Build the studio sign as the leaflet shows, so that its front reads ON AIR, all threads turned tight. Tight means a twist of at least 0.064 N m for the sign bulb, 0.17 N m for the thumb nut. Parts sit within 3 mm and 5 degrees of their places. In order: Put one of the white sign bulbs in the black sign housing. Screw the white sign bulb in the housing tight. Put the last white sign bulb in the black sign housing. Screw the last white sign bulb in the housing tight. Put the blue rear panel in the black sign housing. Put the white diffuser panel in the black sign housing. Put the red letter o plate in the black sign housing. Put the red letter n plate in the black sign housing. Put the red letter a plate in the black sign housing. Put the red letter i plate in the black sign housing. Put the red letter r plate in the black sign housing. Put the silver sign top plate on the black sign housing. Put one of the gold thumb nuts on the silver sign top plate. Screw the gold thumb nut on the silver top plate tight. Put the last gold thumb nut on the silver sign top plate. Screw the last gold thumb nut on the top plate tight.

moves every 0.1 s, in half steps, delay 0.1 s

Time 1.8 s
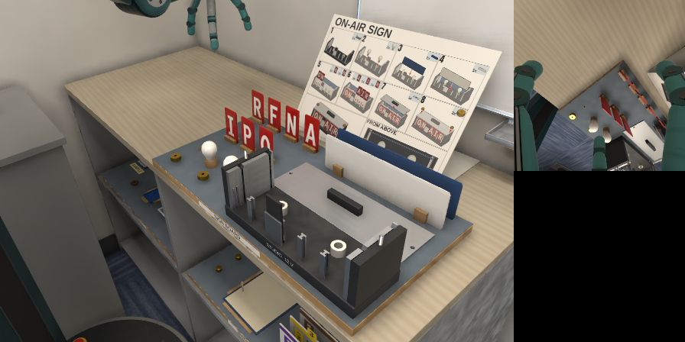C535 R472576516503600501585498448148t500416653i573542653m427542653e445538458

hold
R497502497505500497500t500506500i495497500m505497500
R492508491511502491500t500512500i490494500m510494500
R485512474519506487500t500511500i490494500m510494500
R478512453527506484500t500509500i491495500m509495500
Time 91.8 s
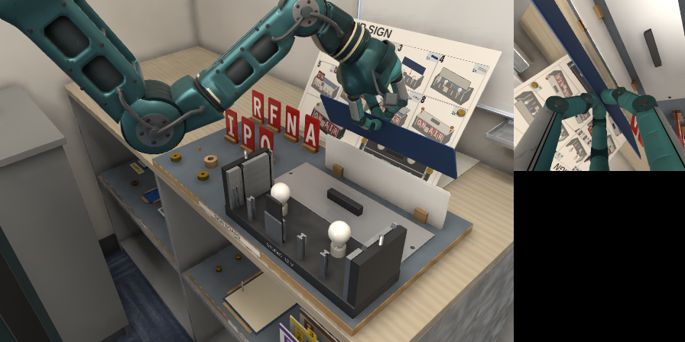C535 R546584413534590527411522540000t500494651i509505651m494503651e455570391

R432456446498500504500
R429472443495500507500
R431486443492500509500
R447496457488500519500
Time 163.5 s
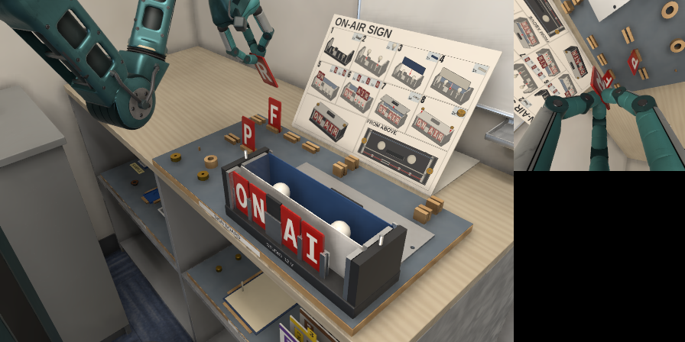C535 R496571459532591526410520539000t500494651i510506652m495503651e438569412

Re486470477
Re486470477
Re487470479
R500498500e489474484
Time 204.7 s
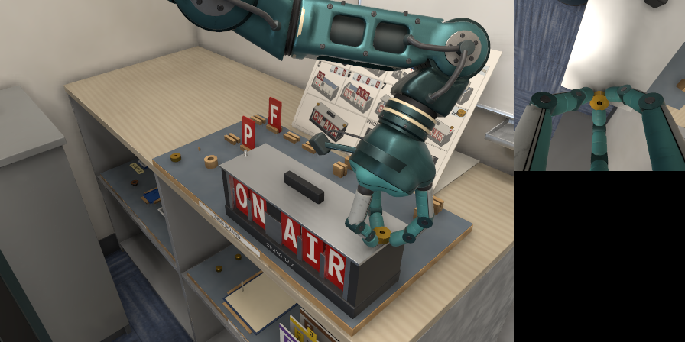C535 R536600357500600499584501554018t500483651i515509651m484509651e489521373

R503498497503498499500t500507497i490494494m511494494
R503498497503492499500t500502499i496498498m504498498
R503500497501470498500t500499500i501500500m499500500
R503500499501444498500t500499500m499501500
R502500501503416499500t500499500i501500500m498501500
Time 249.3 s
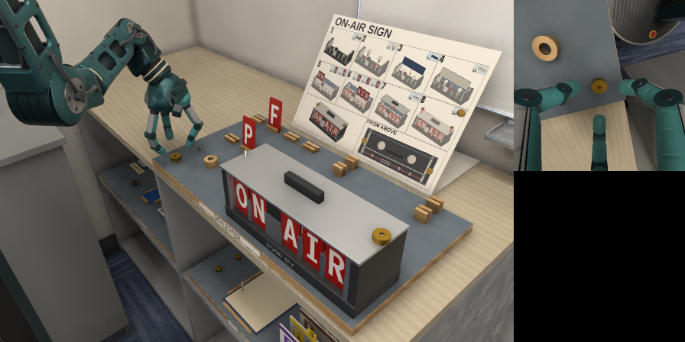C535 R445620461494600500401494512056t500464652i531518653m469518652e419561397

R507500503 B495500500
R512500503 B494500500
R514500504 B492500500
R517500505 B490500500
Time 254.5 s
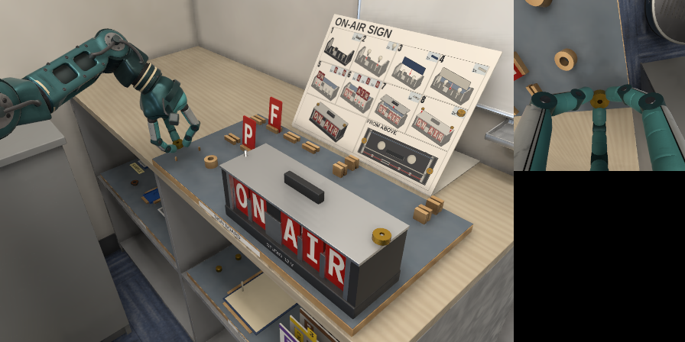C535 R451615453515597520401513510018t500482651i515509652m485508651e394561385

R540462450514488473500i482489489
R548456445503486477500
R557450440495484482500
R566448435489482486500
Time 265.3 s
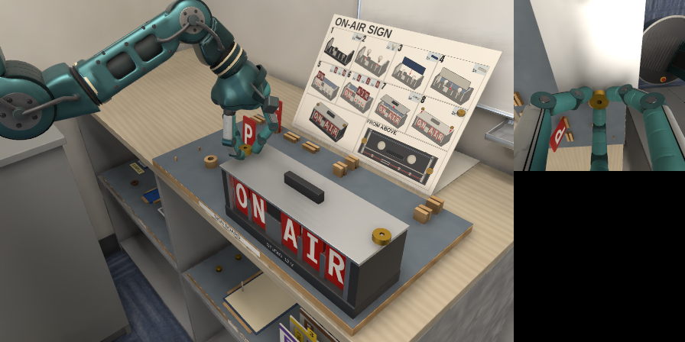C535 R489600416499600500401499511020t500481651i515509651m484509652e415556386

R500500500500610500500t500506498i493496497m509495496
R500500500500612500500t500508497i491495496m511494495
R502500501498612499500t500509496i489494495m512493494
R502500501498608499500t500510496i488493494m514492493
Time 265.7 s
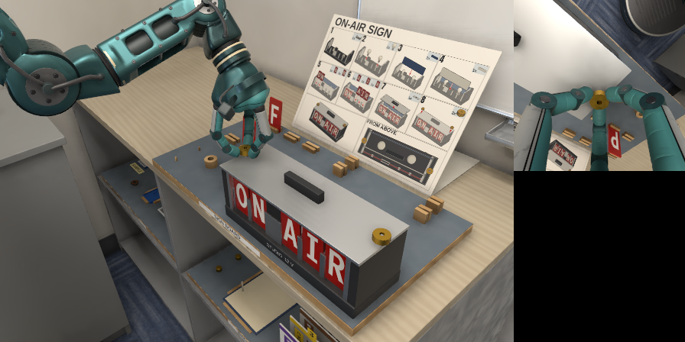C535 R489600416499600501433499574019t500482651i515509651m484509652e421552392

R500498500500590500500t500510495i487492492m514492492
R500498500500568500500
R500498500499538502500t500508496i489494494m511494494
R500498500t500506497i492495496m509495496
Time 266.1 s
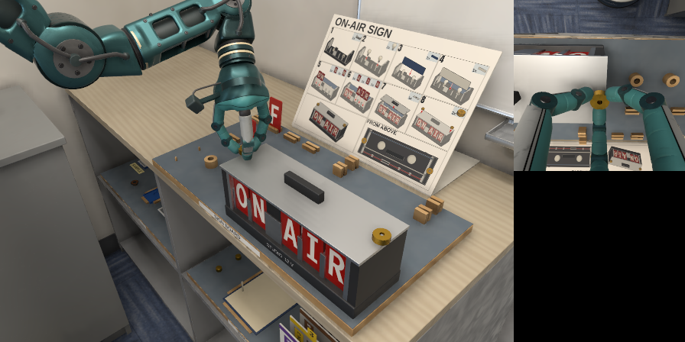C535 R489600416500600500489500599019t500482651i515509651m485509651e431544398

hold
hold
R500498500500498500500t500503499i496497498m505497498
R500500500500492500500t500501500i499500500m501500500
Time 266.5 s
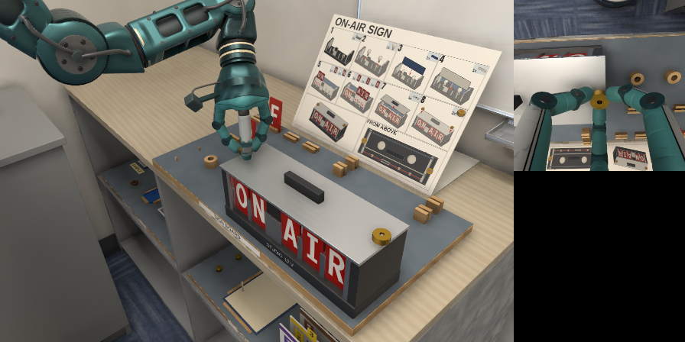C535 R489600416499600500489500599020t500482651i516509651m484509652e432544398

R500500500500472500500t500499500i501500500m499500500
R500500500500446500500t500498500i501501500m499501500
R498500499500418500500i501501499m498501499
R498500499503398499500
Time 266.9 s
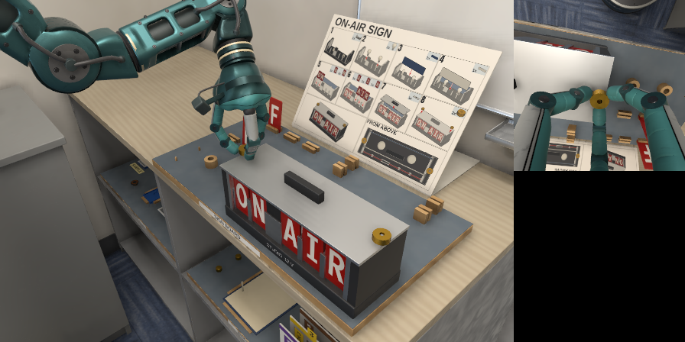C535 R489600416499600500453500588024t500480652i518510651m483510652e426548396

R501500498503390499500t500499500
R501500498500388500500
R498500499500388500500t500499500i500500501m499501501
R498500499501390498500i501500501
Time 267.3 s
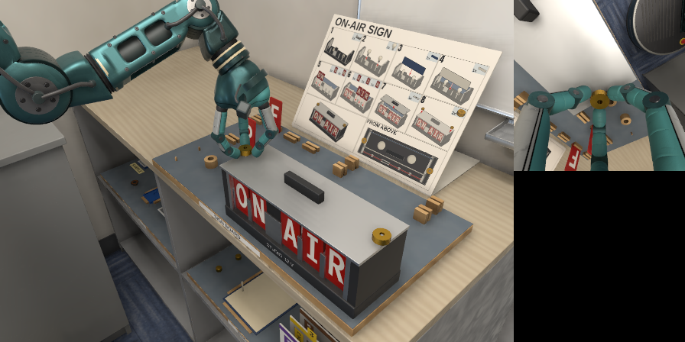C535 R489600416499600500403499524025t500479652i518510651m482510651e417555388

R501500498501408498500
R501500498501432498500t500499500i501501500m499501500
R501500498501462498500t500498500
Rt500498501i502501501
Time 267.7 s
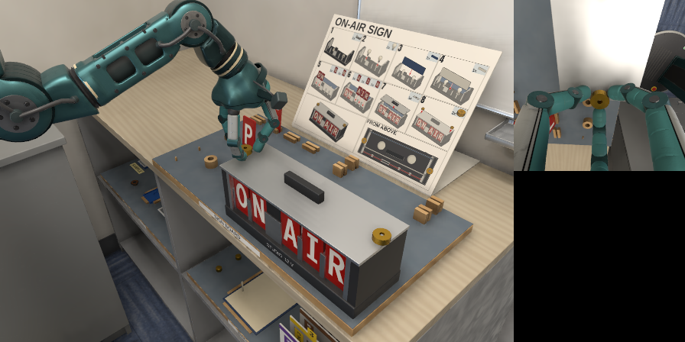C535 R489599416500600500404500473028t500478652i519511652m481511652e414557383

hold
hold
R500500500499502502500t500505500i496498500m503498500
hold
R500500500500504500500t500505500i496497500
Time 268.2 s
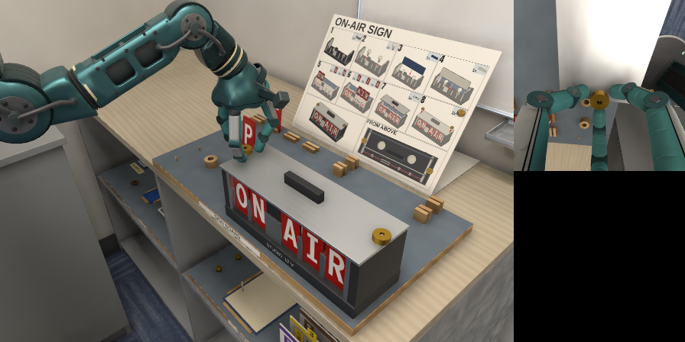C535 R489600416500600500404500472029t500477653i520511653m481511652e414557383

R500500500500510500500t500502499i498499499
R500500500500530500500t500505498i494497497m506497497
R500500500500554500500t500507497i491495496m509495496
R500502500500580500500i492496496
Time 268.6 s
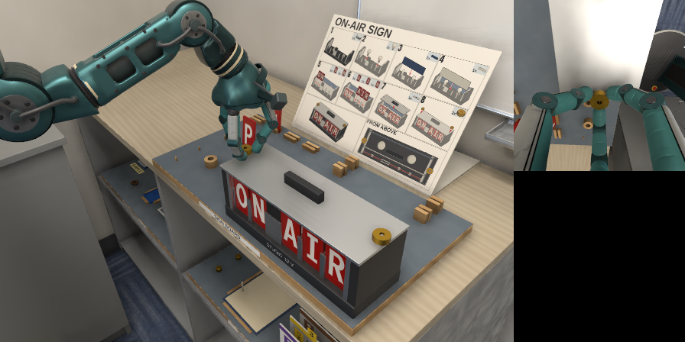C535 R489600416500600500401500489021t500482652i516509652m483510652e415556385

R500500500499600502500t500506497m508495496
R499500502499610502500t500506497i492495496
R499500502498612499500t500507496m509494495
R500500500498612499500t500509496i490494495m511494495
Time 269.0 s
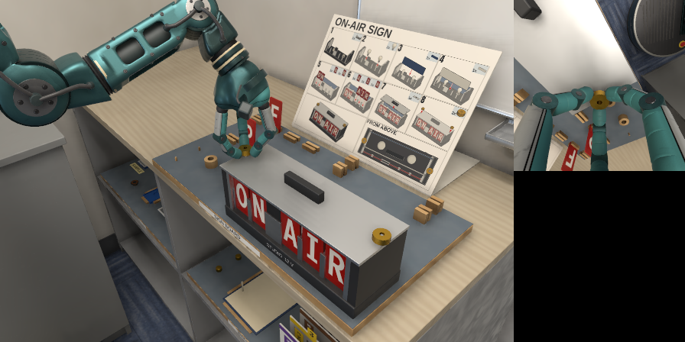C535 R489600416499600501419499559019t500482652i515509651m484509651e421552392

R502500501498608499500t500510496i488493494m512493494
R502500501498590499500t500510495i487492493m513492493
R500498500500568500500
R500498500500538500500m512493494
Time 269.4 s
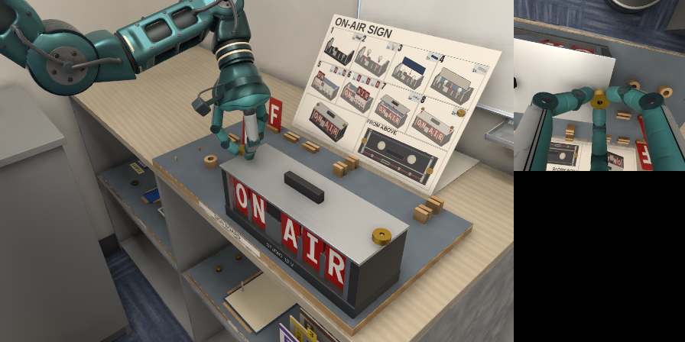C535 R489600416500600500479500598019t500483651i515509651m484509651e430545398

Rt500508497i490494495m510494495
Rt500505498i492495496m508495497
hold
Rt500505498i494496497m506496497
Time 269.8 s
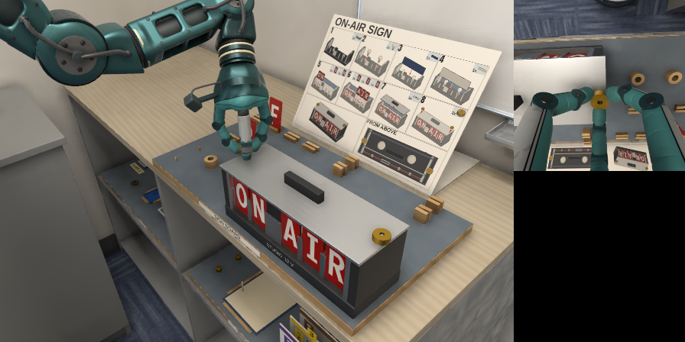C535 R489600416500600499489501599019t500483652i515509652m484509652e431544398

R502500501502498501500t500502499i498499499m502499499
R502500501502492501500t500499500i501500500m500500499
R500500500500472500500m499501500
R500500500500446500500t500498500i501501500m498501500
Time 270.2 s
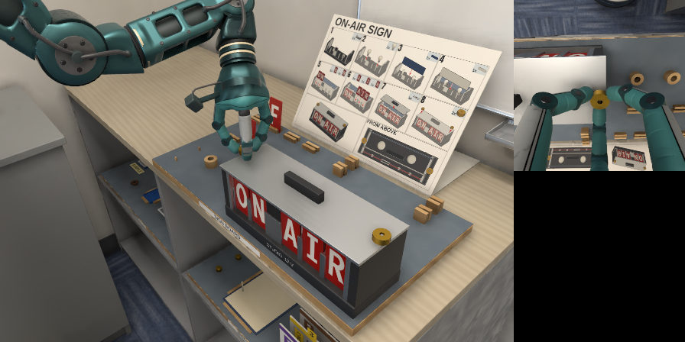C535 R489600416500600500484500599022t500481652i517510652m483510652e430545398

R499502502500418500500t500498500i501501500m498501500
R500500500500398500500
R499500497500390500500
R499500497500388500500
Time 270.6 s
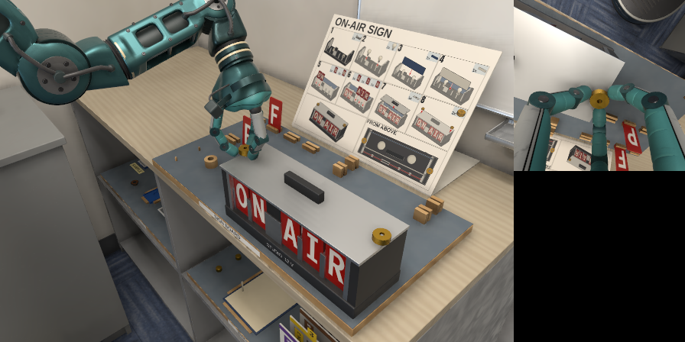C535 R489600416499600500428499569026t500479652i519511652m482511652e421552392

R498500499503388499500t500498500i501501500
R500500500503390499500m499501500
R501500498501408498500t500498500
R501500498501432498500i501501500m498501501
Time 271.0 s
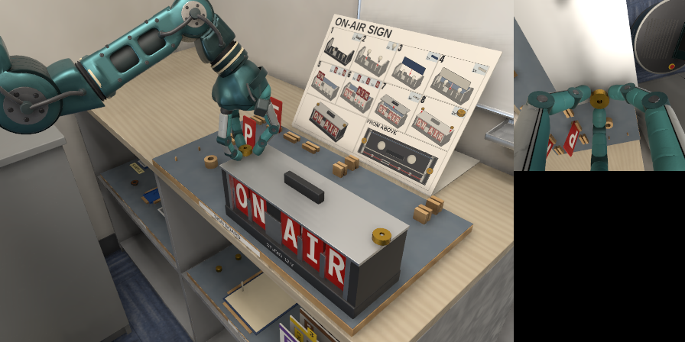C535 R489600416499600500400499495028t500478652i519511652m481511652e415556384

R501500498500464500500t500499500
R501500498500488500500
R500500500
hold
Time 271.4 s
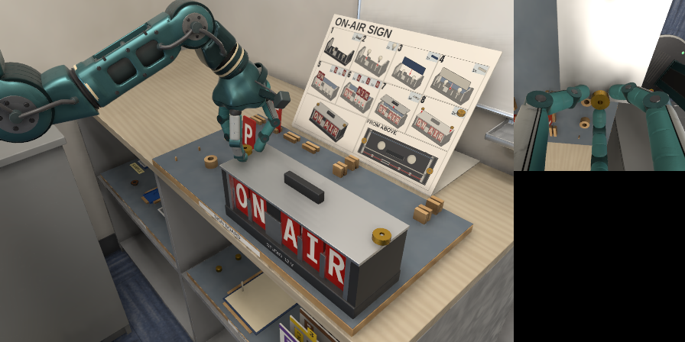C535 R489600416500600500404500472030t500476652i520512652m479512652e414557383

Rt500502500i498499500m502499500
Rt500504500i496498500m504498500
R498500499500502500500
R498502499500506500500t500504500i497498500m504498500
R500500500500510500500t500502499i496498498m504497498
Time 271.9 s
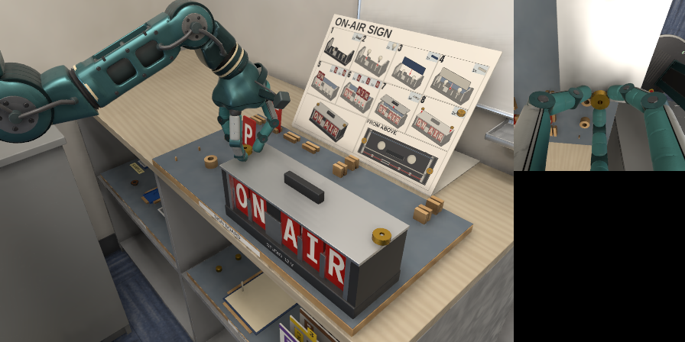C535 R489600416500600500404500473024t500480652i517510652m482510653e414557383

R500500500500530500500t500506497i491495495m510494495
R500500500500554500500t500508496i489494494m512493493
R502500501499580502500
R502500501497600501500t500508496i489494494m512493493
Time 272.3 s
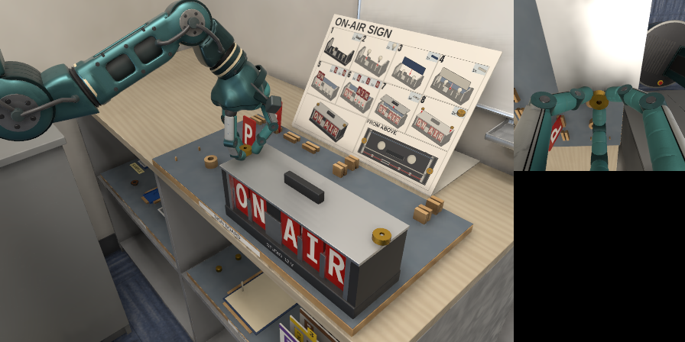C535 R489600416499600501400499502019t500482651i515509651m484509652e415556386

R502498501498610499500t500509496i488493494m513492493
R502498501498612499500t500510495i487492493
R502498501500612500500
R502498501500608500500m513492493
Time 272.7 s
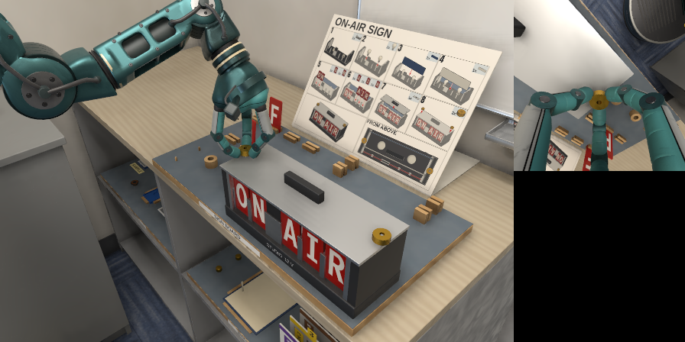C535 R489600416499600500433499574019t500482651i515509651m485509651e424550394

R501498498498590499500
R501498498498566499500
R501498498500538500500
hold
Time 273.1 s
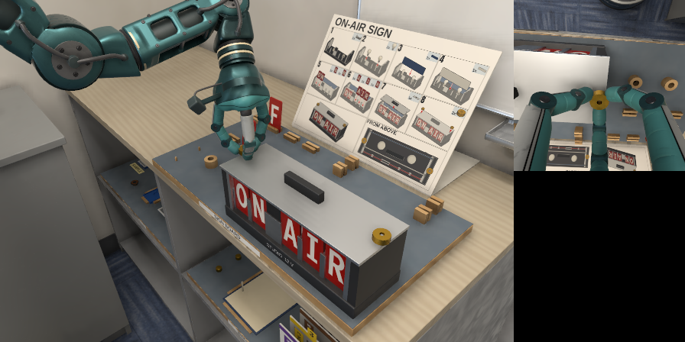C535 R489600416500600499487501599019t500482651i515509651m485509651e431544398

hold
R500498500500496500500t500507497i490494495m510494495
R500498500500492500500t500502499i497498498m504498498
R500498500500472500500t500499500i501500500m499500500
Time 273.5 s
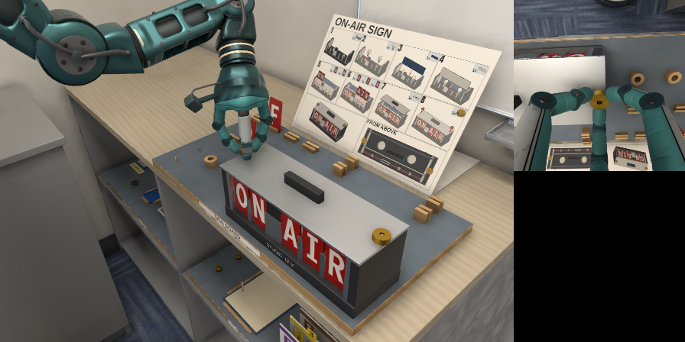C535 R489600416500600500489500599019t500482651i515509651m485509651e431544398

R500498500502446501500t500499500m499501500
R500500500502418501500t500498500i501501500m498501500
R501500498500398500500
R499500497501390498500
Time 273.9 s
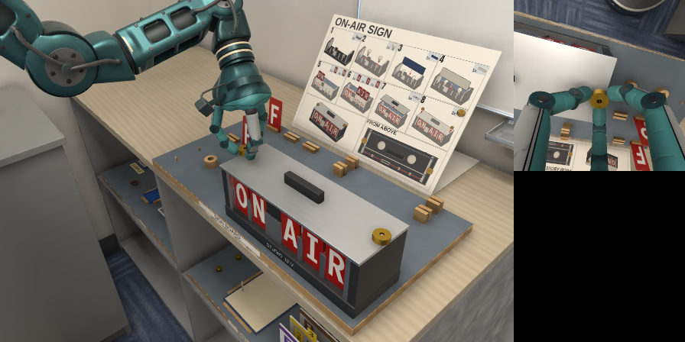C535 R489600416499600500444499583024t500479651i518510652m483510652e423550394

R498502499500388500500
R498502499500388500500t500501500
R501500498501390498500
R501500498501408498500m499500500
